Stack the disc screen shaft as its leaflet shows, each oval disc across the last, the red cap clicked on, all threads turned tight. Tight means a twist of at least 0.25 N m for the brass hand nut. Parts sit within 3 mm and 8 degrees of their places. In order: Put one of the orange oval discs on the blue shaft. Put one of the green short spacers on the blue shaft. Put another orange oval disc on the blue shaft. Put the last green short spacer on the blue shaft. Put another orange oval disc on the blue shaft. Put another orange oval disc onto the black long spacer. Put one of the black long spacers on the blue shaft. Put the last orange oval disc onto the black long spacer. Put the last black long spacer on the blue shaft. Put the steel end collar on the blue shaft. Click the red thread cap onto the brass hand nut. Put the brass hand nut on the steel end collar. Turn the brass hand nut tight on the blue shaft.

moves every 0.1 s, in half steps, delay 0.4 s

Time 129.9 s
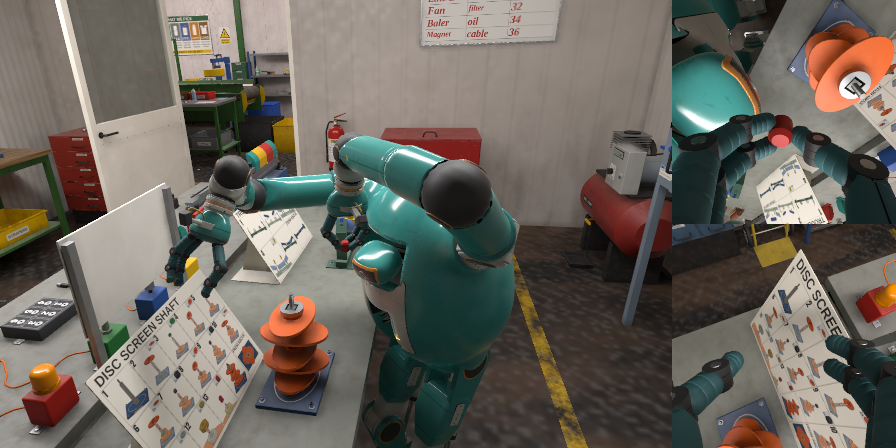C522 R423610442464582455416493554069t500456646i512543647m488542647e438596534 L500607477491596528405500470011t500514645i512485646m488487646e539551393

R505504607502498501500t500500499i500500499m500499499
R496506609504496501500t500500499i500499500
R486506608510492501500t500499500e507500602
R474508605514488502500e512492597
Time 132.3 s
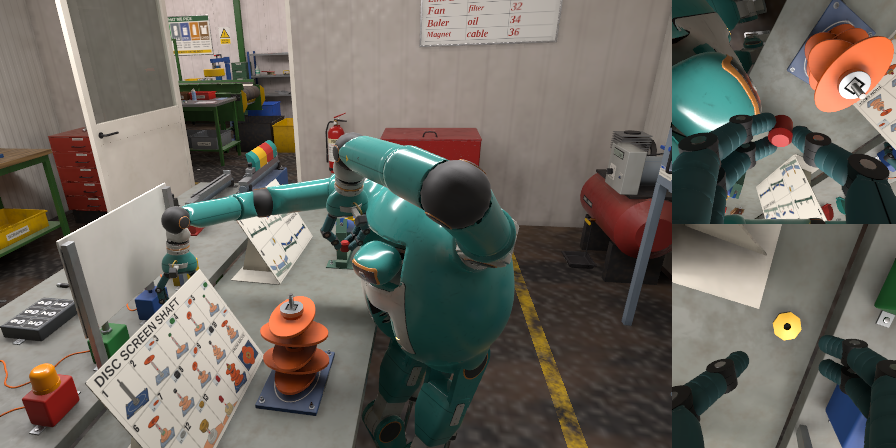C522 R386671514496600495402496480059t500461645i512537647m488538646e439617571 L500607477491596528405500469011t500514645i512485646m488487646e539551393

R499524502
R500506500
hold
hold
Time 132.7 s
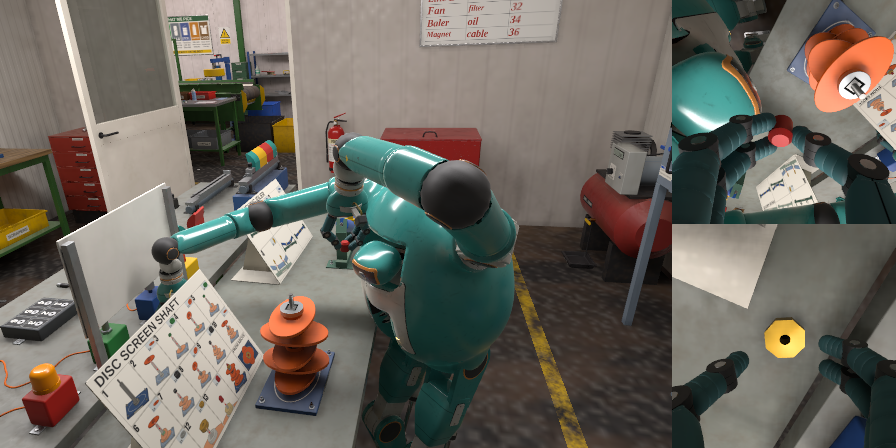C522 R384687513500600501403501474059t500461645i512537647m488538646e439623563 L500607477491596528405500469011t500514645i512485646m488487646e539551393

hold
hold
R498516501
R498534501498500499500
R500538500
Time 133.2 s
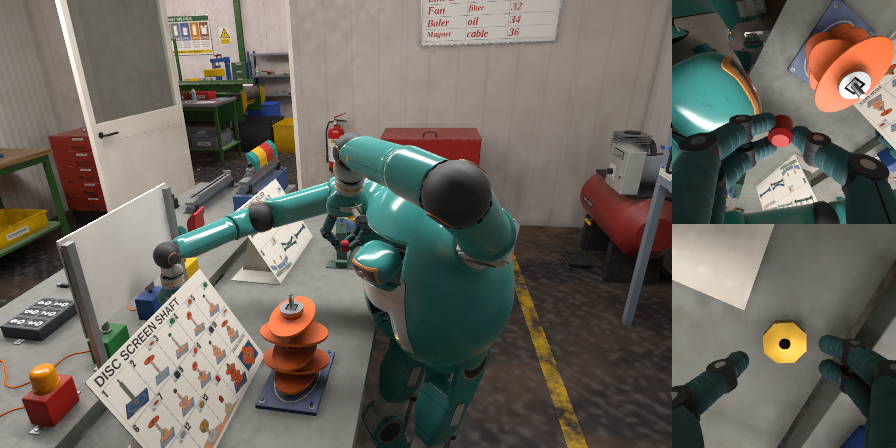C522 R384688513500600500403500474059t500461645i512537647m488538646e439623563 L500607477491596528405500469011t500514645i512485646m488487646e539551393

R498530499
R498524499
R500520500
hold
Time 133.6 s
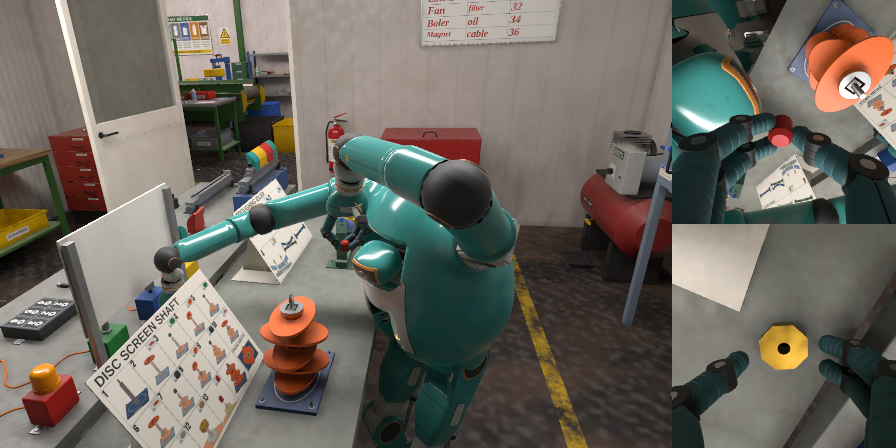C522 R384693514500600500404500474059t500461645i512537647m488538646e440625562 L500607477491596528405500469011t500514645i512485646m488487646e539551393

R500504500
hold
hold
Rt500504500i500496500m500496500
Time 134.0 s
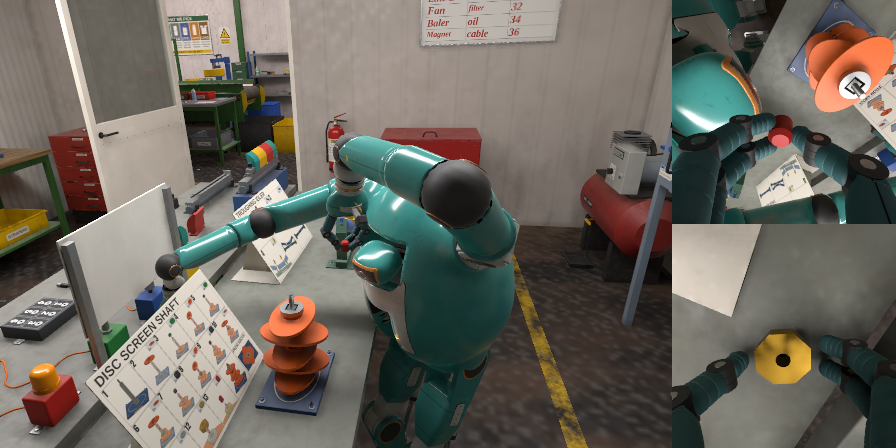C522 R384697514500600500404500474059t500461645i512537647m488538646e440627561 L500607477491596528405500469011t500514645i512485646m488487646e539551394

Rt500512500i500488500m500488500
hold
Rt500503500i500498500m500498500
Rt500509498i500494498m500494499
Rt500517495i500487496m500489497
Rt500522493i500483495m500484496
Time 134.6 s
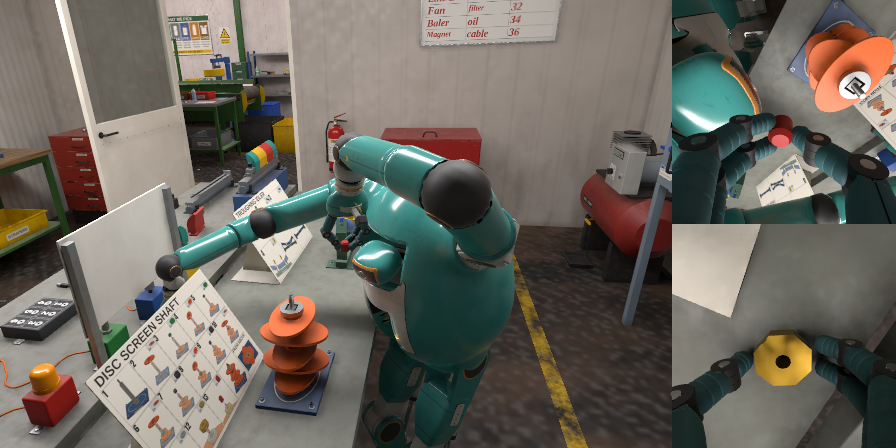C522 R384697513500600500404500474043t500469645i512529647m488530647e440627561 L500607477491596528405500469011t500514645i512485646m488487646e539551394

Rt500519494i500484496
Rt500520494i500483496m500484496
Rm500485496
Rt500519494i500484496
Li500513494m500510496
Rt500518495m500486497
Ri500485497
R501498498m500487497
hold
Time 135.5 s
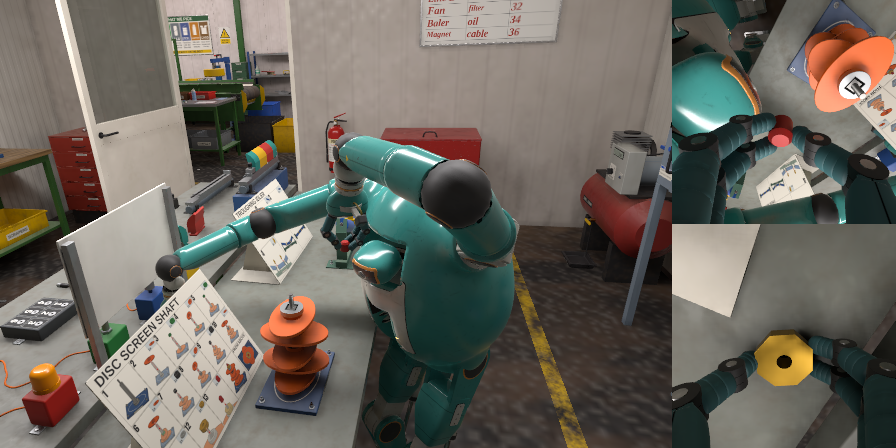C522 R384697514500600500404500474040t500471645i512528646m488528646e440627561 L500607477491596528405500469011t500514645i512485646m488487646e539551394

hold
Rt500517495i500486496
Rt500516495m500488497
R502486501
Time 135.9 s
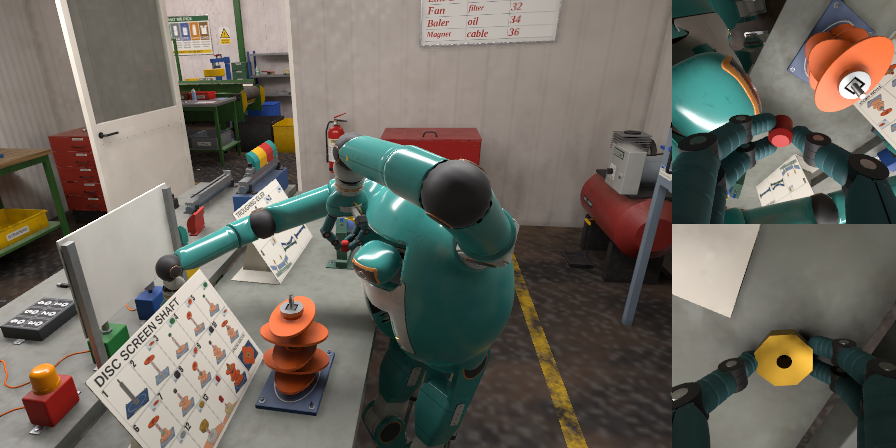C522 R384697513500600500404500474040t500471645i512528647m488528646e440627561 L500607477491596528405500469010t500514645i512485646m488487646e539551394

R502466501
R503448505
R507440510
R520436524
R538436542
R552436558
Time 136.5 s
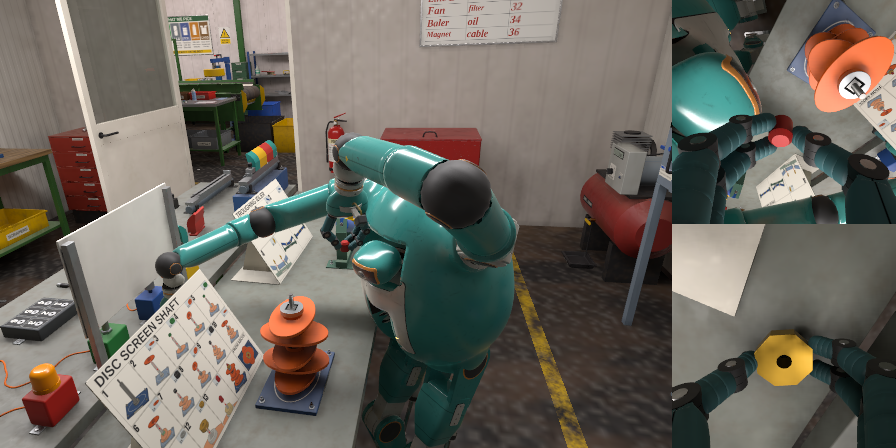C522 R384693513500600499404500474040t500471645i512528647m488528646e440625563 L500607477491596528405500469010t500514645i512485646m488487646e539551394

R558432566e521462595
R562430566e524454590
R561434555e526456576
R561438542
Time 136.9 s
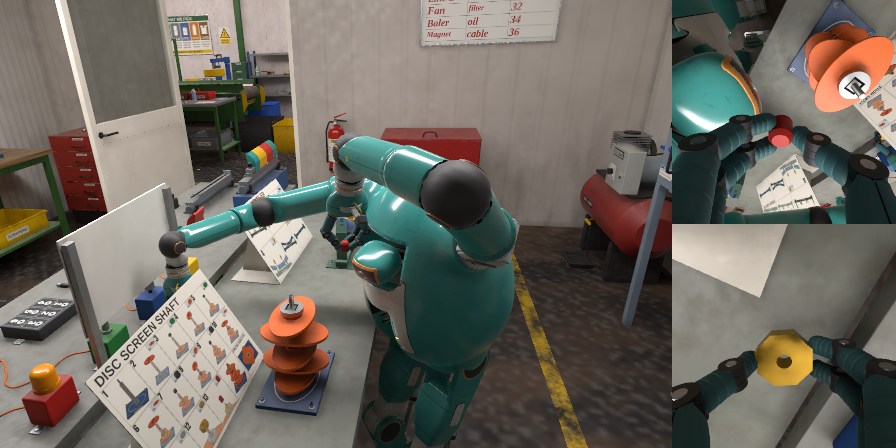C522 R390679520500600499403499474040t500471645i512528647m488528646e441619578 L500607477491596528405500470010t500514645i512485646m488487646e539551393

R559440525501500498500
R559442506
R559442490
R561444474501496498500
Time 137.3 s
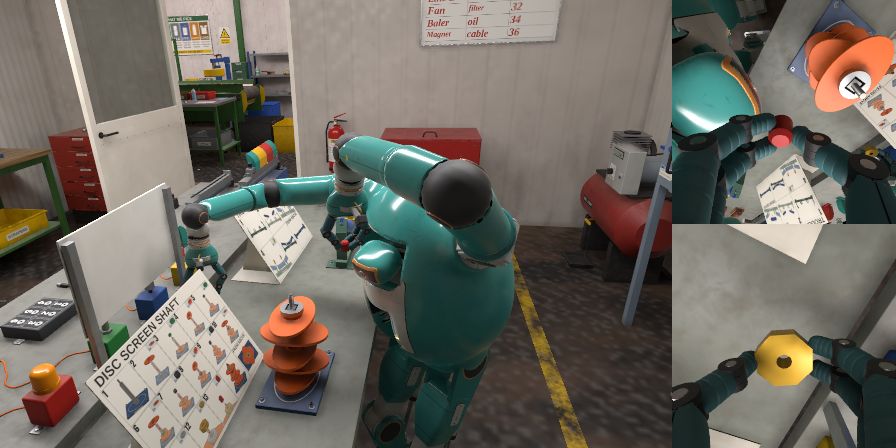C522 R403664533499600499403499474040t500471645i512528647m488528646e447610596 L500607477491596528405500470010t500514645i512485646m488487646e539551393

R564442456501490498500
R565444439501482498500e477472464
R564446427501474498500e471462450
R566450421501468498500e469460439
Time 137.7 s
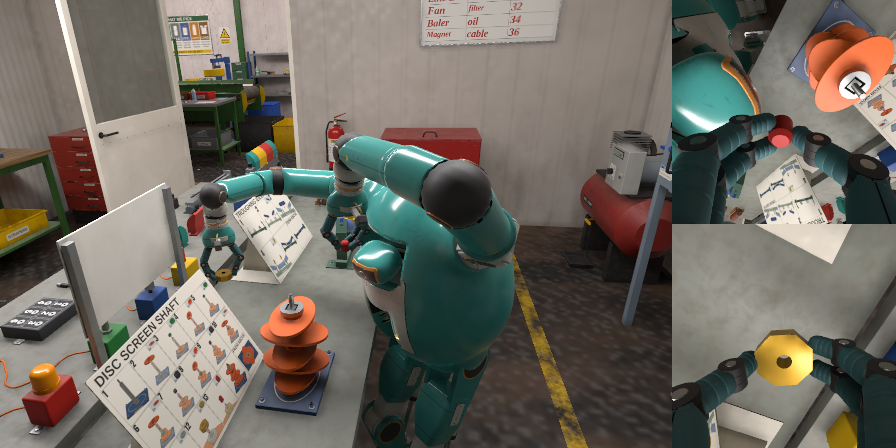C522 R415653534500600499403499474040t500471645i512528647m488528646e449605600 L500607477491596528405500469010t500514645i512485646m488487646e539551394

R567452417499466498500e472460432
R568456415499468498500e474456424
R568462413498470499500e475462414
R569468411498474499500e480464409
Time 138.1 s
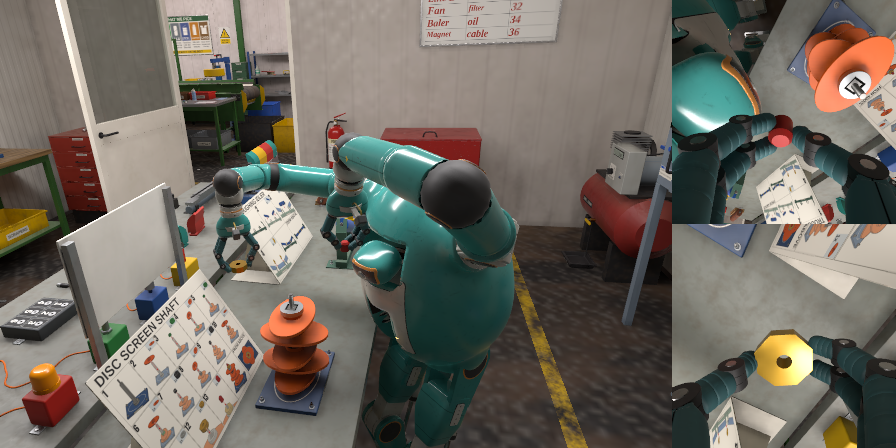C522 R431640519500600500409500459040t500471645i512528647m488528646e442597589 L500607477491596528405500470010t500514645i512485646m488487646e539551394

R571476410499478498500e486466402
R565480417498484499500e493474407
R553490432498488499500
R536498452498492499500
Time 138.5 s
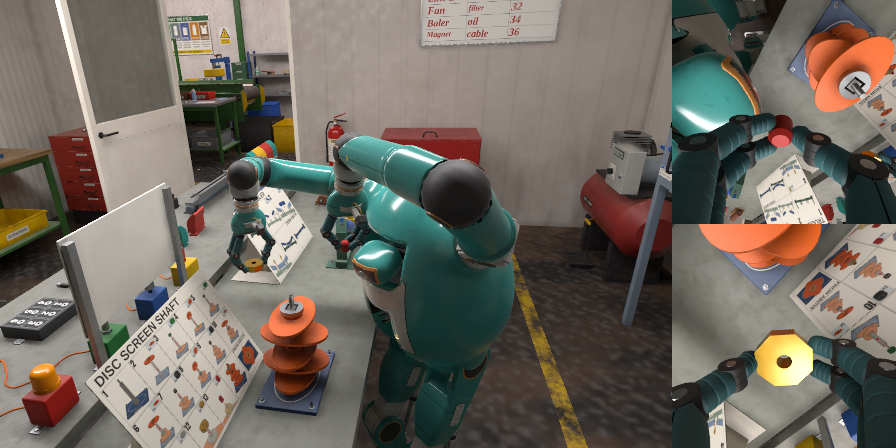C522 R445631501501600499421500438040t500471645i512528647m488528646e437589570 L500607477491596528405500469010t500514645i512485646m488487646e539551393

R520512474
R507514490
R502508499
hold
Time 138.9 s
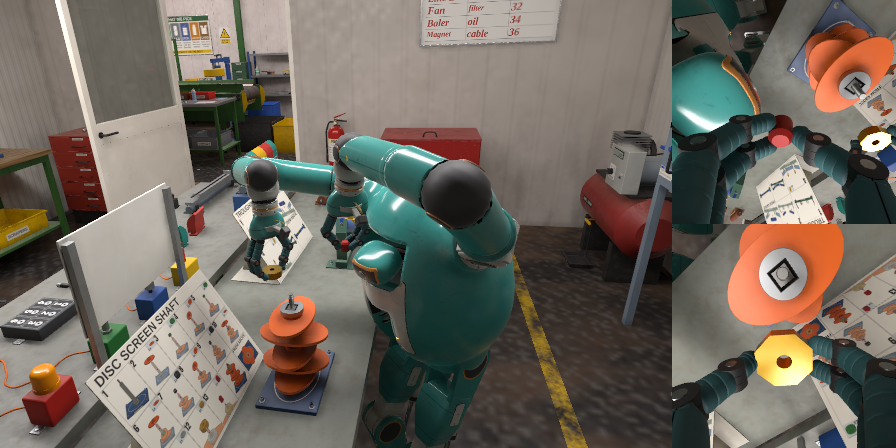C522 R459628484501600499429500429040t500471645i512528647m488528646e436585553 L501607477491596528405500470010t500514645i512485646m488487646e539551394

hold
hold
R507498491
R515498485
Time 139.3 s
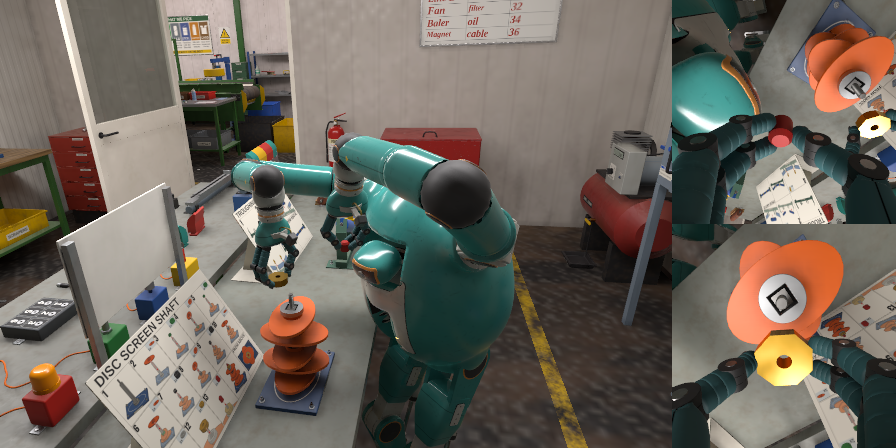C522 R460630481502600499430500429040t500471645i512528647m488528646e436586551 L500607477491596528405500470010t500514645i512485646m488487646e539551394

R518498482
R518498482
R518498482499500498500
R518500482
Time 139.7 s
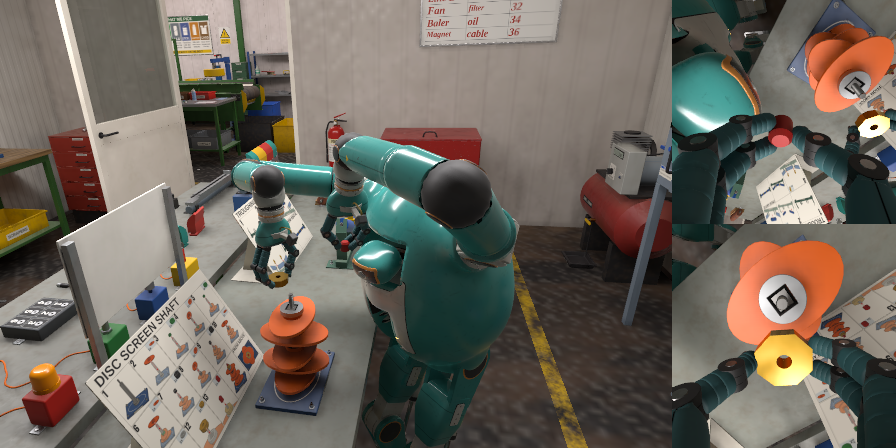C522 R461630481502600499430500429040t500471645i512528647m488528646e436586551 L500607477491596528405500470010t500514645i512485646m488487646e539551393

R518500482
R515504485
R509512490
R503520497
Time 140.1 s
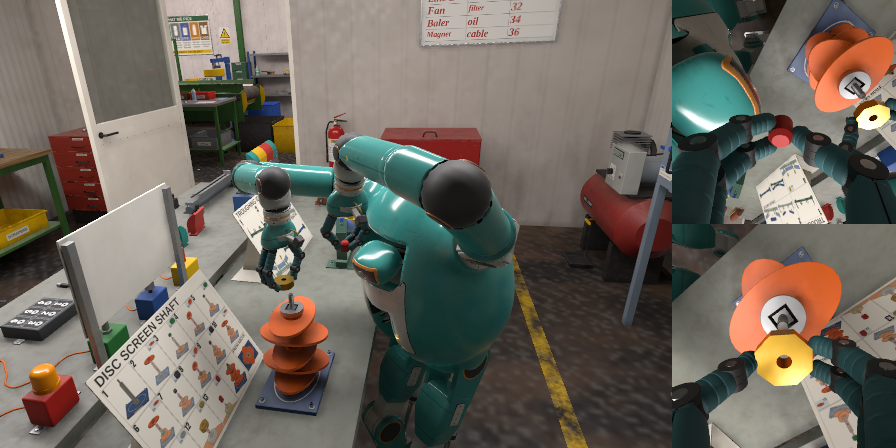C522 R465630476503600498429501429040t500471645i512528647m488528646e437586545 L500607477491596528405500469010t500514645i512485646m488487646e539551394

R500522500
R500522500
hold
R500504500
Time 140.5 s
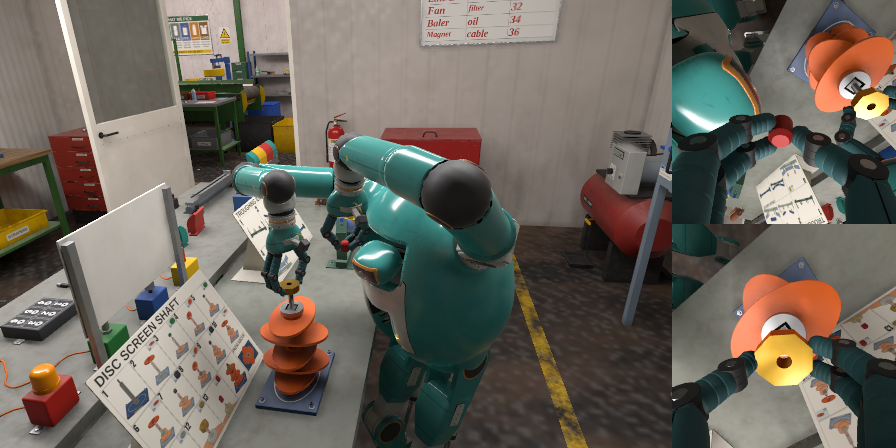C522 R468632474503600498429501429040t500471645i512528647m488528646e437588542 L501607477491596528405500469010t500514645i512485646m488487646e539551394

hold
hold
R500508500
R500516500
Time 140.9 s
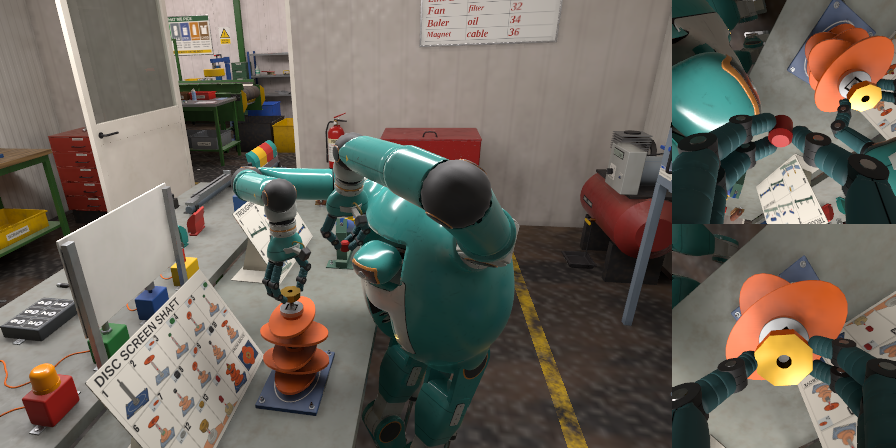C522 R468636474503600498430501429040t500471645i512528647m488528646e437589542 L500607477491596528405500470010t500514645i512485646m488487646e539551394

R500520500
R500518500500506500500
R500510500500542500500
R500502500500578500500
R500500500500594500500
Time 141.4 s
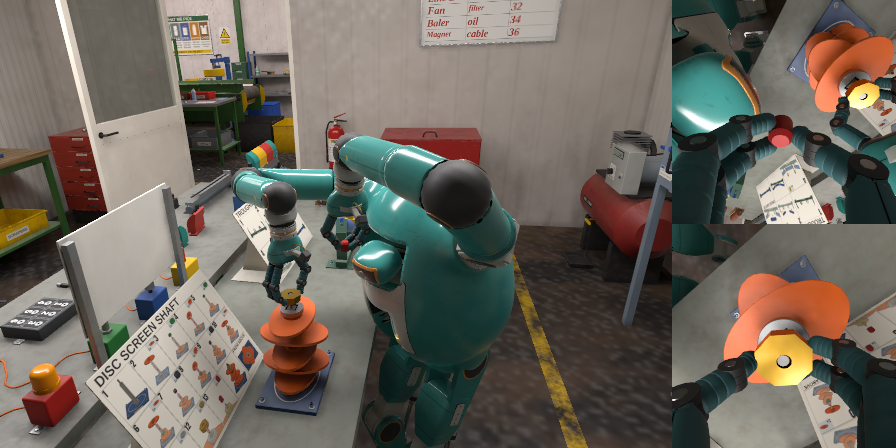C522 R468639474503600498430500429040t500471645i512528647m488528646e437591542 L500607477491596528405500469010t500514645i512485646m488487646e539551393

R500500500500598500500
R500500500498600499500
R500500500498600499500e502484501
R501500498500598500500
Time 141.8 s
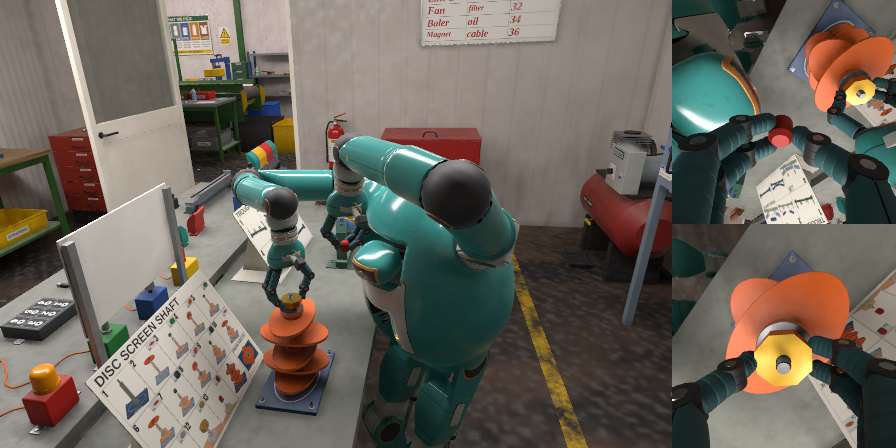C522 R468641474502600497408500461040t500471645i512528646m488528646e436591543 L501607477491596528405500469010t500514645i512485646m488487646e539551394

R501500498501592498500
R501500498501558498500
R500500500500520500500
hold
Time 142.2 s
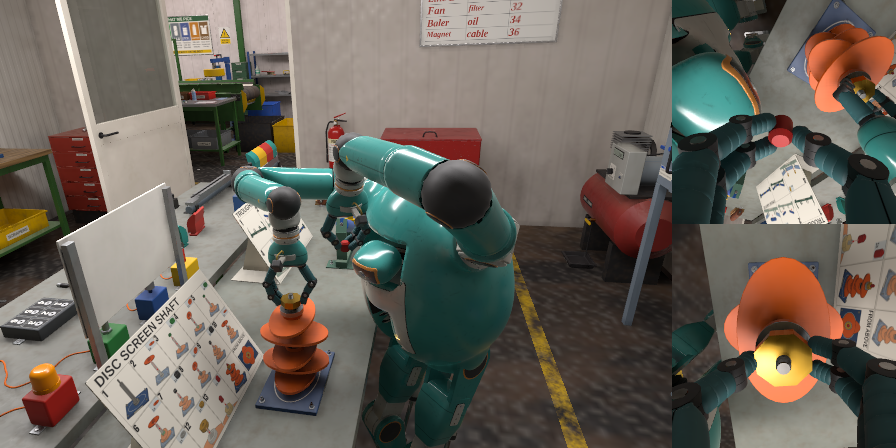C522 R468641474499600497406500535040t500471645i512528646m488528646e437588542 L500607477491596528405500469010t500514645i512485646m488487646e539551393

hold
R500502500500498500500t500509498i500493499m500494499
R500502500500494500500t500499500i500499500m500499500
R500502500500490500500t500498500i500501500m500502500
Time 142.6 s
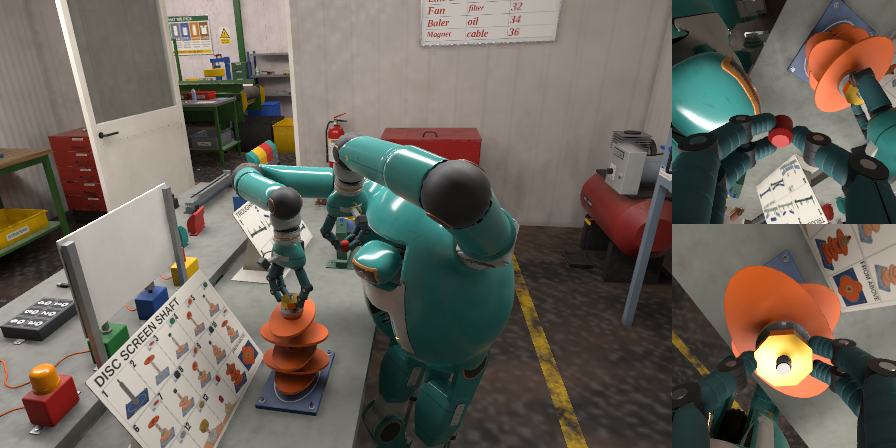C522 R468641474498600498424500565040t500471645i512528646m488528646e437587542 L500607477491596528405500469010t500514645i512485646m488487646e539551393

R500502500500480500500t500497500i500503500m500503500
R498500499500446500500t500497500i500504500m500504500
R498500499500410500500t500495500i500506500m500505500
R500500500501394498500
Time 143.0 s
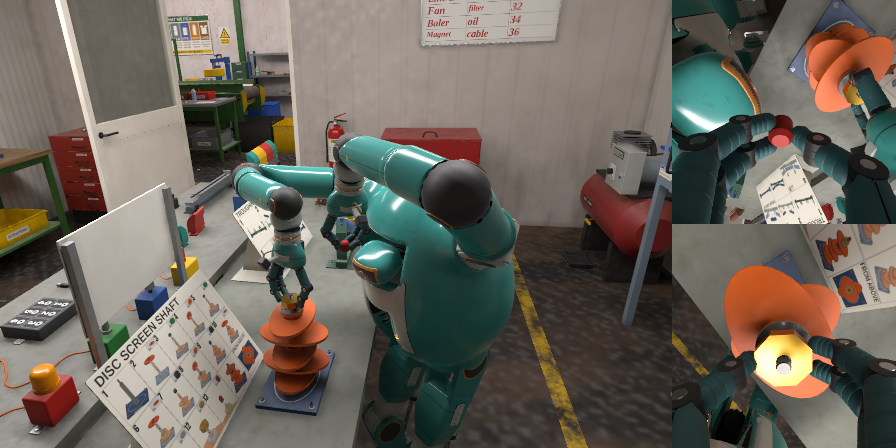C522 R468641474498600498422500563042t500469645i512529647m488529646e437587542 L501607477491596528405500470010t500514645i512485646m488487646e539551393

R500500500501390498500t500497500i500503500m500503500
R498498499498390499500t500499500e499506502
R498498499498390499500
R498500499500390500500
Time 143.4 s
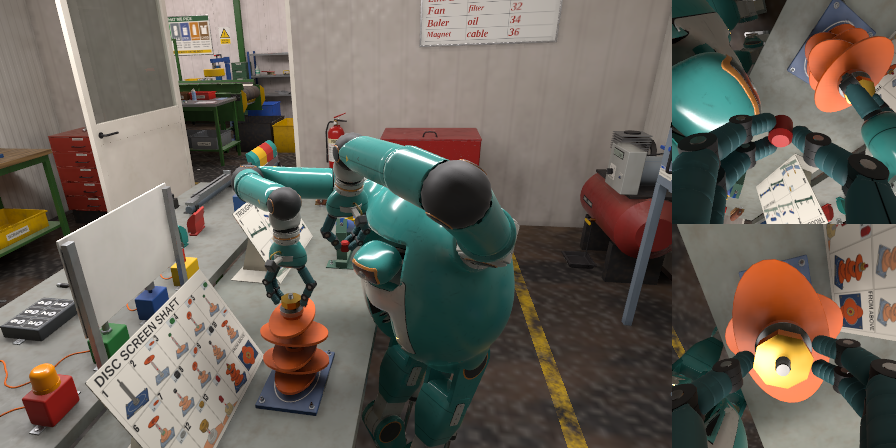C522 R468641474500600497402500518051t500465645i512534647m488533646e437590543 L500607477491596528405500469010t500514645i512485646m488487646e539551393

R500502500500390500500
R501500498500388500500
R501498498500388500500
R500500500498390499500
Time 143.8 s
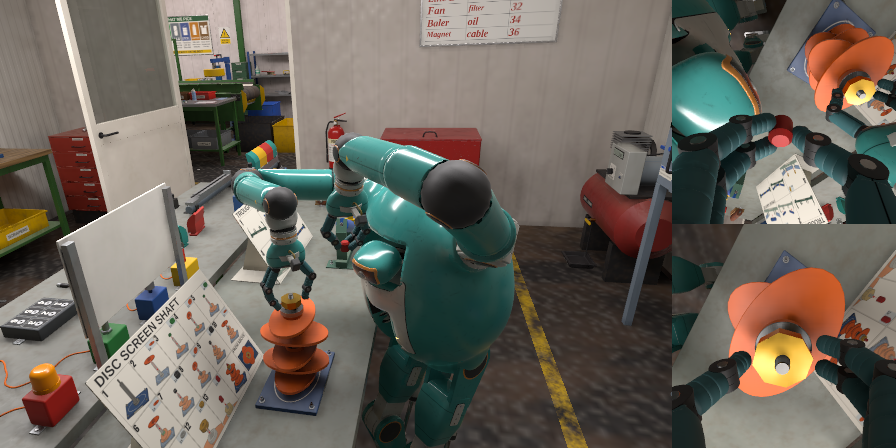C522 R468641474503600498421501439054t500463645i512535647m488535646e436592543 L500607477491596528405500470010t500514645i512485646m488487646e539551393

R500500500498390499500
R501500498498390499500e503502490
R501500498500390500500e502484494
R500500500498388501500e501478496
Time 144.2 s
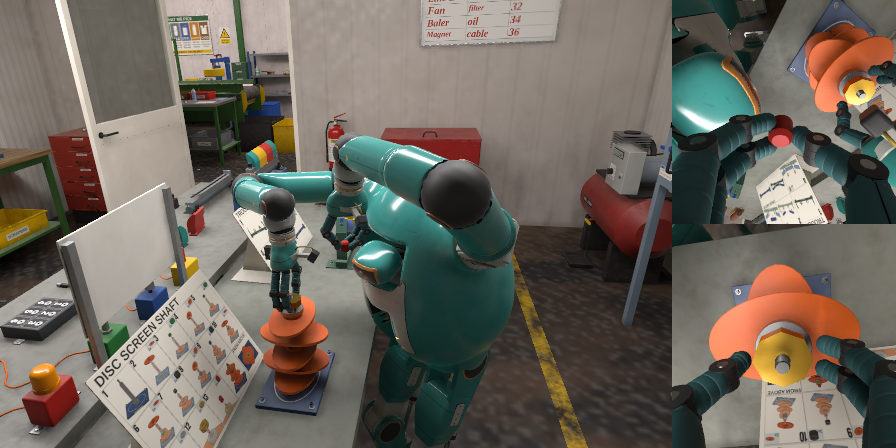C522 R468641474505600500492501400055t500463645i512535647m488535646e436595541 L500607477491596528405500469010t500514645i512485646m488487646e539551393

R500500500498390499500
R500500500498392499500
R501498498498390499500e502504494
R500500500498388499500e502480501
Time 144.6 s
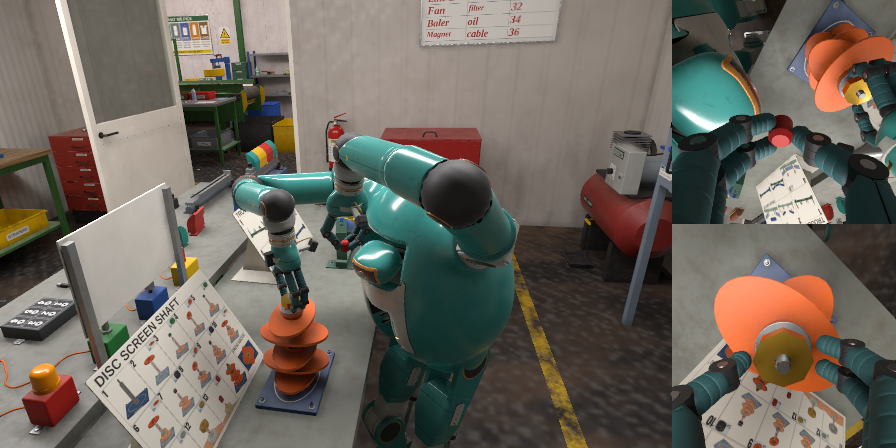C522 R468641473504600503569499428055t500463645i512535647m488535646e437593540 L500607477491596528405500469010t500514645i512485646m488487646e539551393

R500500500498388499500
R502500501498390499500e499496502
R502500501498390499500
R500498500496392499500
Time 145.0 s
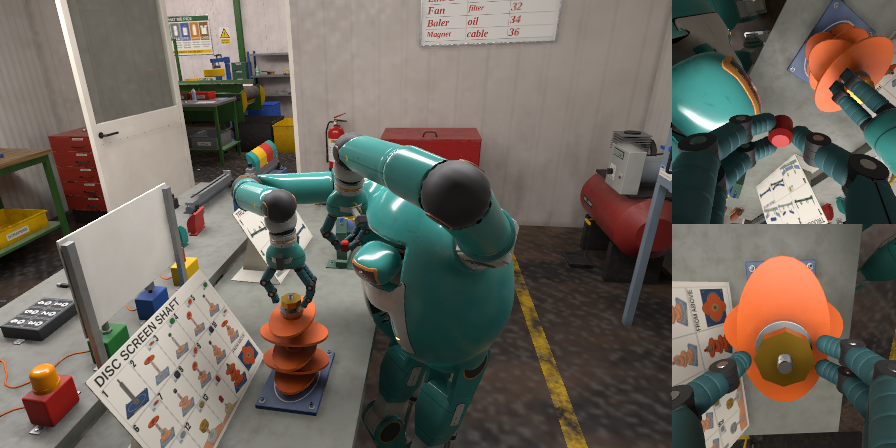C522 R468641473502600503600498503055t500463645i512535647m488535646e437592539 L500607477491596528405500470010t500514645i512485646m488487646e539551393

R499500502496390499500
R499500502496390501500
R500500500498398501500
R500500500500436500500
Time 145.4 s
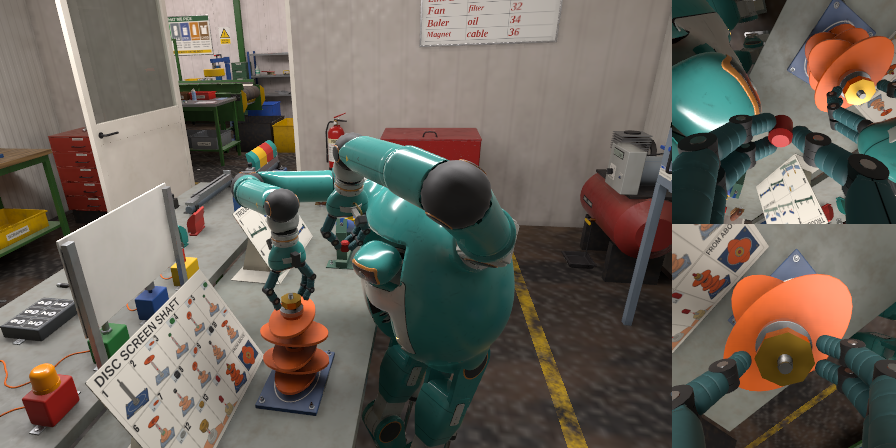C522 R468641473500600503565498576055t500463645i512535647m488535646e437593539 L500607477491596528405500469010t500514645i512485646m488487646e539551393

R500500500500478500500
R500500500
hold
hold
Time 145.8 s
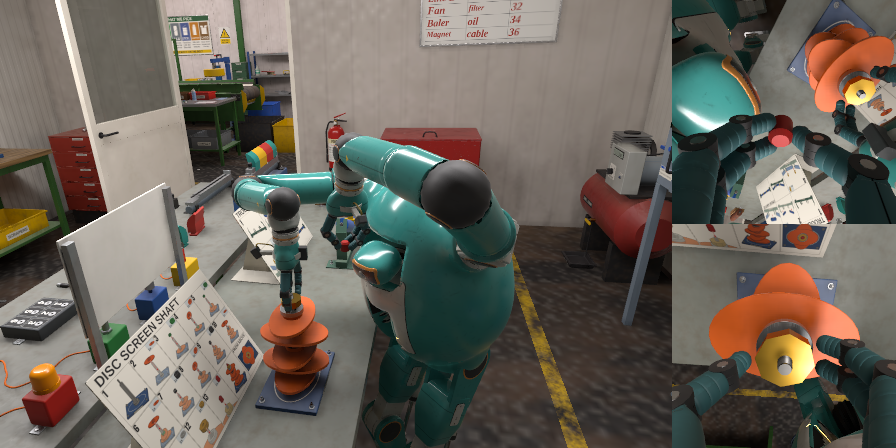C522 R468640474500600500494500600055t500463645i512535647m488535646e437596540 L500607477491596528405500469010t500514645i512485646m488487646e539551393

hold
R500500500500502500500t500505500i500495500m500495500
R500500500500506500500
R500500500500508500500i500495500e501492502
R500500500500508500500t500505500i500495500m500495500
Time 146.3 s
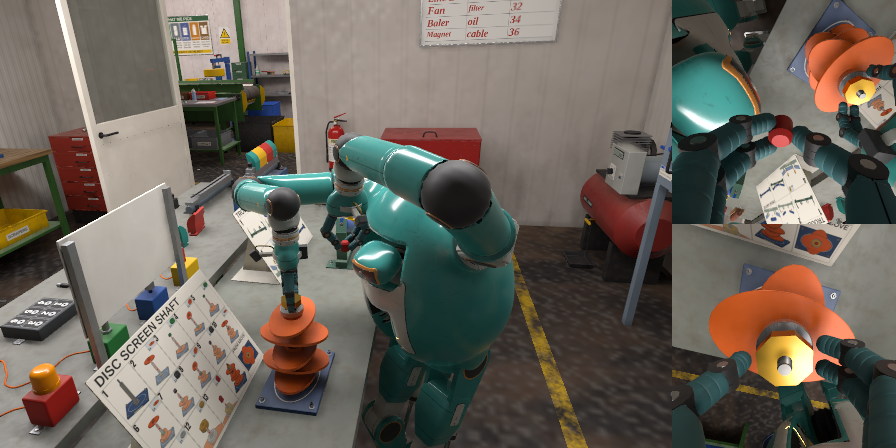C522 R468641474500600500490500599055t500463645i512535647m488535646e437596540 L500607477491596528405500469010t500514645i512485646m488487646e539551393

R500500500500510500500t500505500i500495500
R500502500501518498500m500501500
R500500500501554498500t500506499i500495499m500495499
R500500500500590500500t500514496i500490497m500489497
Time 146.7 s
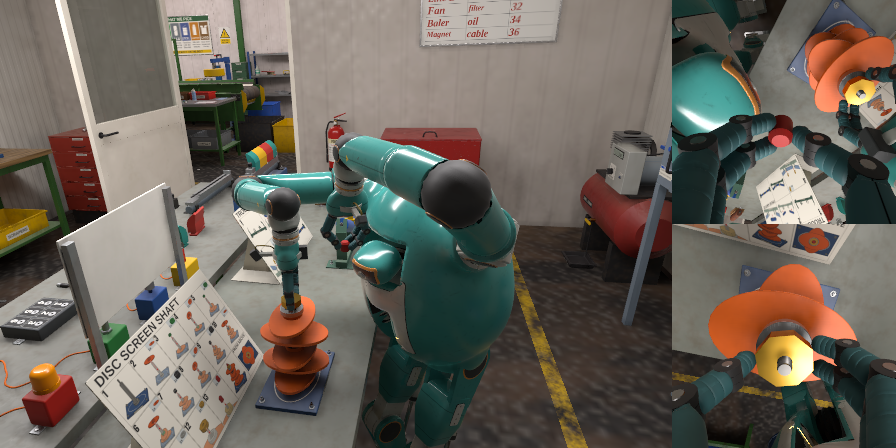C522 R468640474500600500495500600045t500468645i512530647m488531646e437594540 L500607477491596528405500470010t500514645i512485646m488487646e539551394

R500500500500606500500t500517495i500487496m500487497
R500500500498608499500t500515496i500488497m500490498
R500500500500608500500t500516496i500487497m500490498
R500500500500610500500t500514496i500488497e499484502
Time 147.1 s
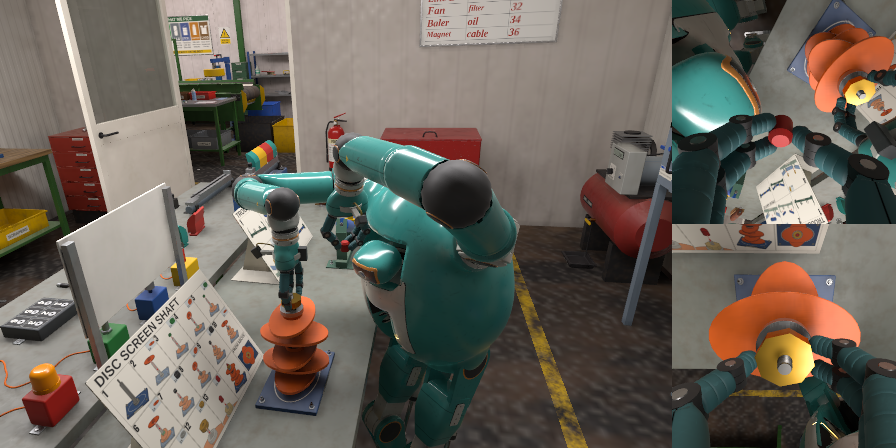C522 R468641474500600500533500594041t500470645i512528647m488528646e437594540 L500607477491596528405500469010t500514645i512485646m488487646e539551394

R500500500500610500500i500489497m500491498
R500500500500610500500t500513497i500489498
R500500500500608500500i500490498m500492499
R500500500498608499500t500512497
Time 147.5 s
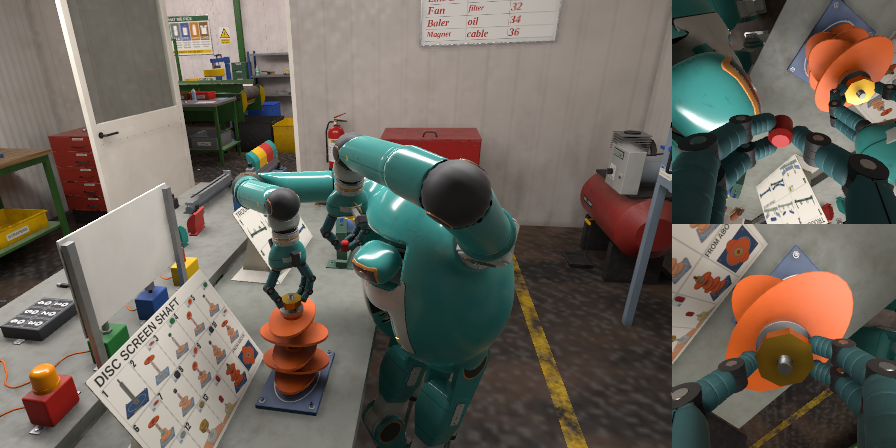C522 R468641474500600500592500539039t500471645i512528646m488528646e437592540 L500607477491596528405500470010t500514645i512485646m488487646e539551394

R500500500498610499500
R500500500501610498500m500493499e501484502
R501500498501608498500t500511497i500491498 Li500512495
R501500498500610500500
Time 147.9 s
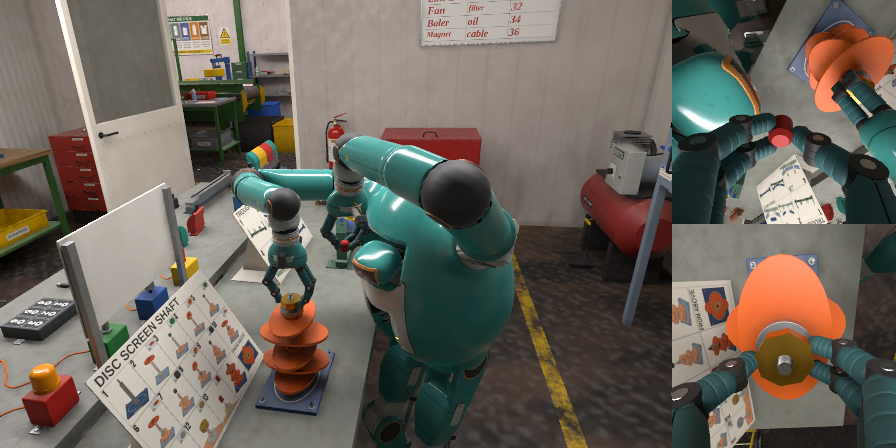C522 R468641474499600500595501469040t500471645i512528647m488528646e437590540 L500607477491596528405500470010t500514645i512485646m488487646e539551393

R501500498498610499500
R501500498498610499500
R501500498500610500500
R501500498500610500500
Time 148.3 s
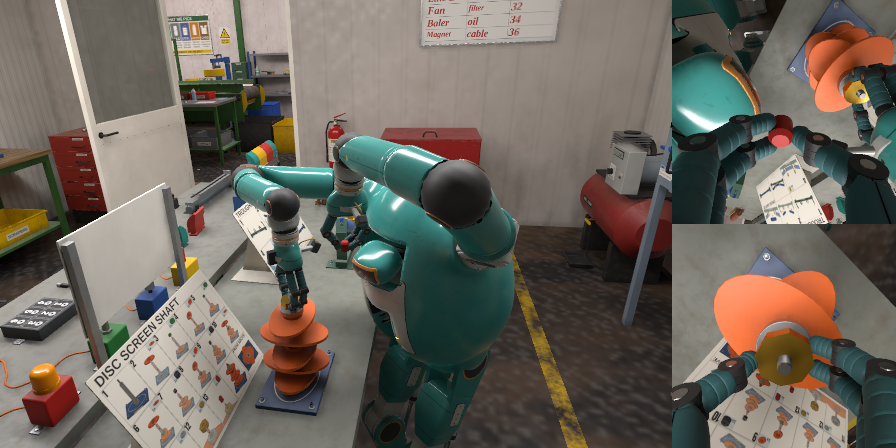C522 R468641474500600500531500405040t500470645i512528647m488527646e437587541 L500607477491596528405500469011t500514645i512485646m488487646e539551393

R501500498500610500500e503482503
R501500498498610499500
R501500498498608499500
R501500498498610499500
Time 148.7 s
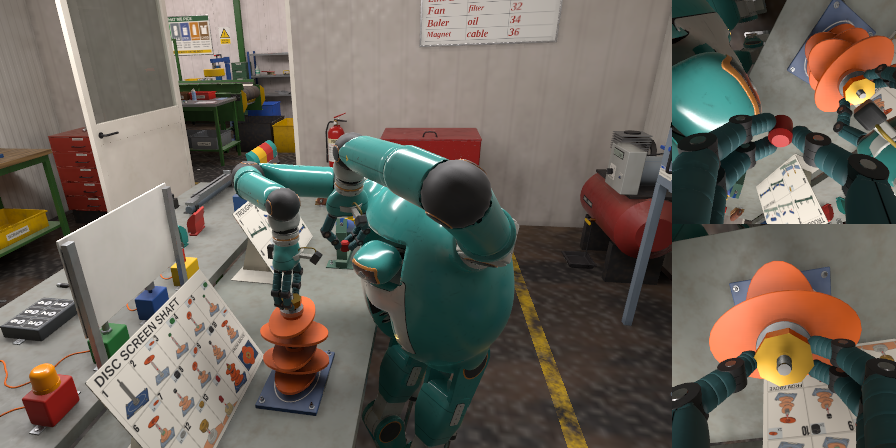C522 R468641474500600501451500413040t500470645i512528647m488527646e437585541 L500607477491596528405500469011t500514645i512485646m488487646e539551393

R499500498500610500500
R499500498500608500500e502482501
R499500498500610500500
R499500498498604499500
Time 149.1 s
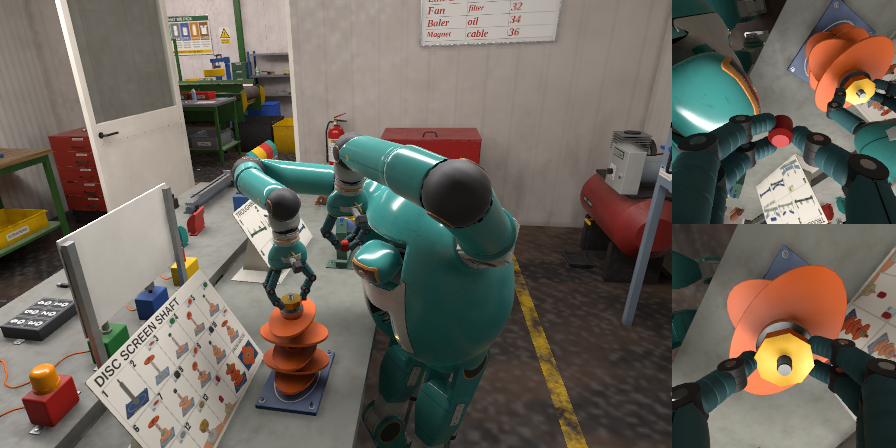C522 R468641474500600500403500478040t500470645i512528647m488527646e438582542 L500607477491596528405500469011t500514645i512485646m488487646e539551394

R499500498498564499500
R498500499500522500500
hold
hold
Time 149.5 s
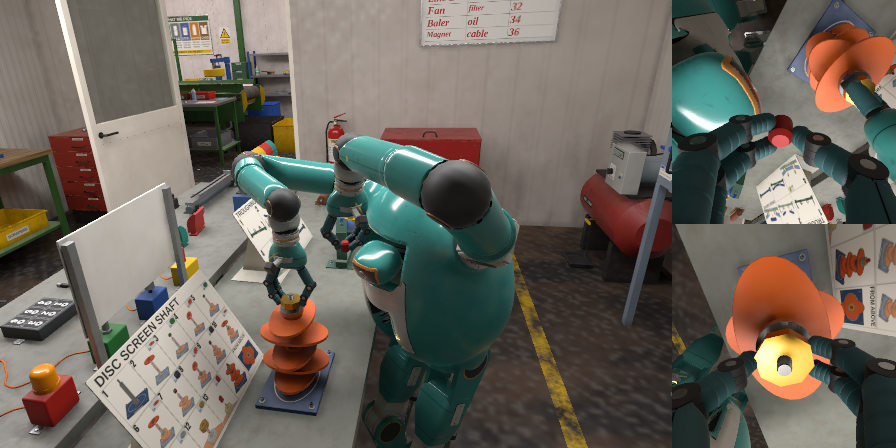C522 R468641474500600500417500555040t500470645i512528647m488527646e438579542 L501607477491596528405500470011t500514645i512485646m488487646e539551393

R499500498500496500500t500508498i500494499m500495499
R499500498500492500500t500503500i500498500m500498500
R498500499500488500500t500499500i500501500m500501500
R498500499500480500500t500498500i500502500m500502500
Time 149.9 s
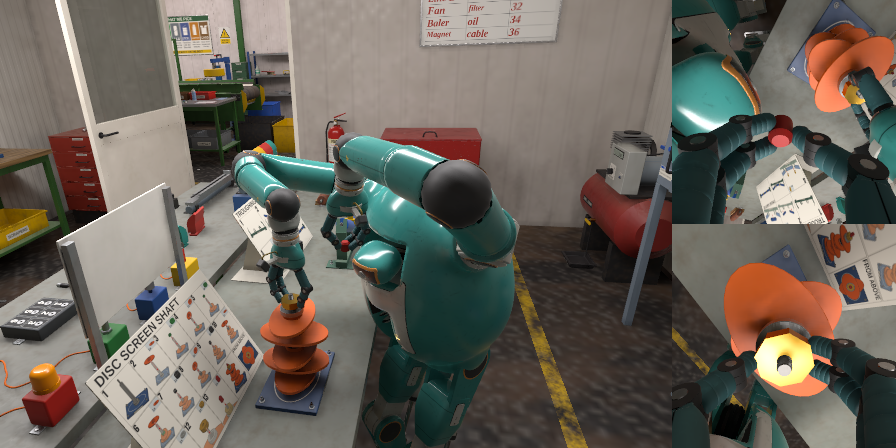C522 R468641474500600500423500563040t500470645i512528647m488527646e439579542 L501607477491596528405500469011t500514645i512485646m488487646e539551393

R501500498500444500500t500497500i500503500m500504500
R501500498500406500500t500496500i500504500m500504500e498508499
R500500500500390500500t500495500i500506500m500506500
R499500502500388500500
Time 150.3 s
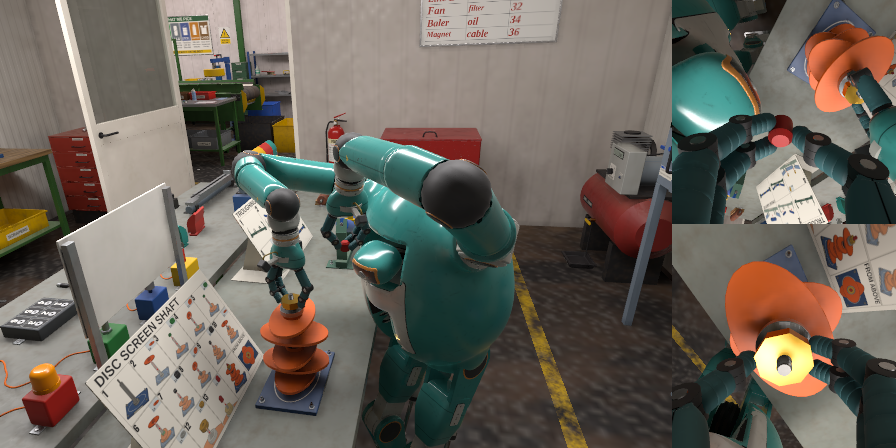C522 R468641474500600501417500556043t500468646i512529647m488529647e438579542 L501607477491596528405500469011t500514645i512485646m488487646e539551393

R500502500500386500500t500498500i500503500m500503500
R500500500499386502500
R500500500500386500500e498510499
R500500500500388500500
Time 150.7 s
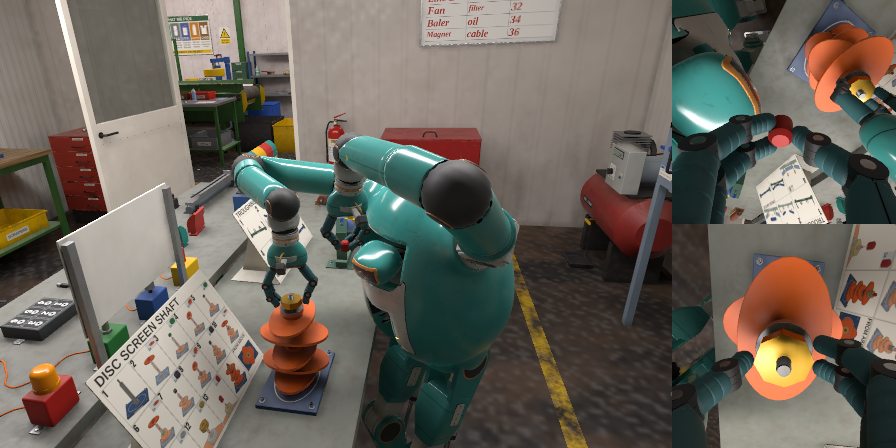C522 R468641474500600500402500483053t500464646i512535647m488535647e438582542 L501607477491596528405500469011t500514645i512485646m488487646e539551393

R500500500500388500500
R500500500500388500500
R500500500499388502500
R500500500499388502500e501506498
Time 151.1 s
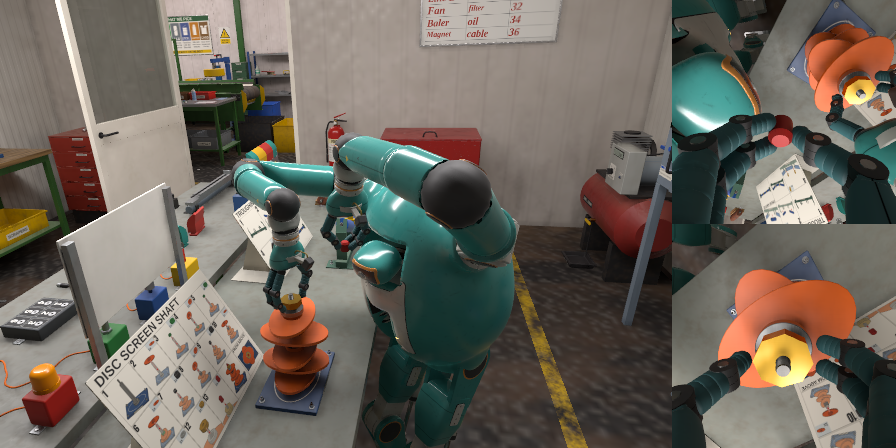C522 R468641473500600500449500414055t500463646i512535647m488535647e437585541 L500607477491596528405500469011t500514645i512485646m488487646e539551393

R500502500502386501500
R500500500502388501500
R500500500500388500500
R500500500500388500500
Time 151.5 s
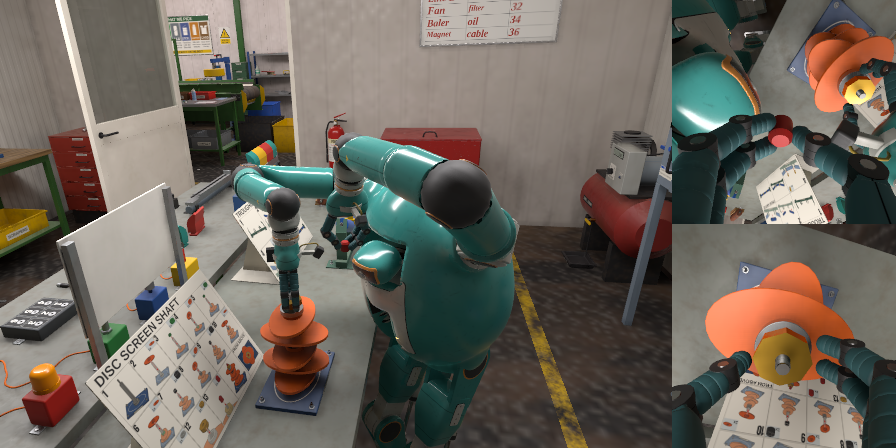C522 R468641474500600500532500405055t500463646i512535647m488535647e437588541 L500607477491596528405500469011t500514645i512485646m488487646e539551394

R500500500499386502500
R500500500499388502500e500504500
R499500502502388501500
R500500500502388501500
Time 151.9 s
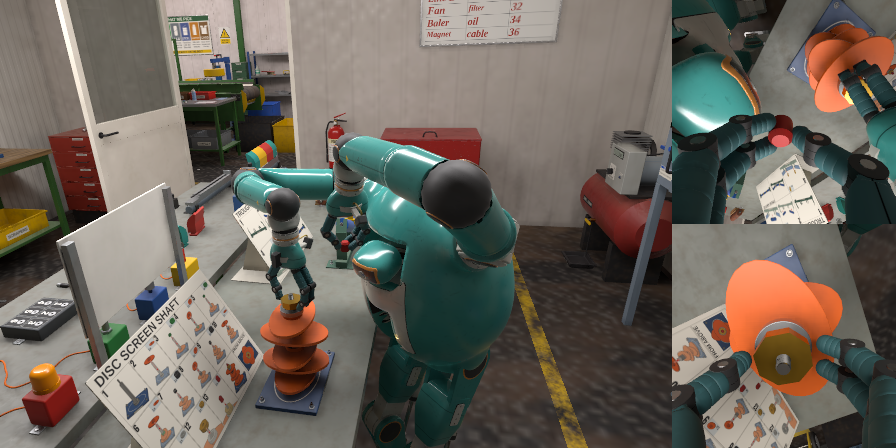C522 R468641474500600500592500461055t500463646i512535647m488535647e437591541 L500607477491596528405500469011t500514645i512485646m488487646e539551394

R500502500500388500500
R500500500500388500500
R500500500499386502500
R500500500499388502500e498502499
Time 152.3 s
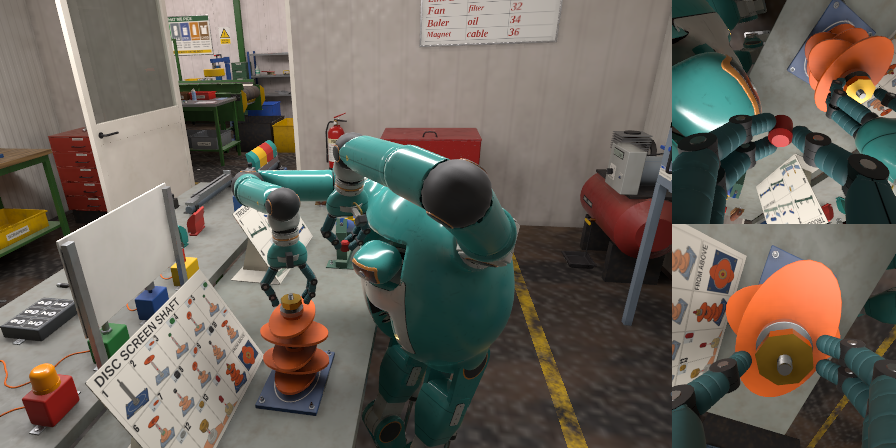C522 R468641474500600500590500544055t500463646i512535647m488535647e437592540 L501607477491596528405500469011t500514645i512485646m488487646e539551394

R500500500500388500500
R500500500500394500500
R500498500500434500500
R500500500
